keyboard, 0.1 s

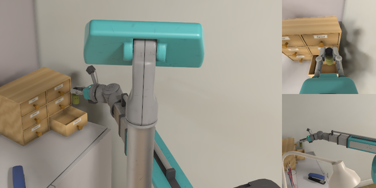R -224 893 1607, -79 23 57, 59 -1 81, 17. Camera 1864, 2 49 87, 100 -3 0

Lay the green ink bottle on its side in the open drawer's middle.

> a3 f5 s3 i2 q3 l3 x10
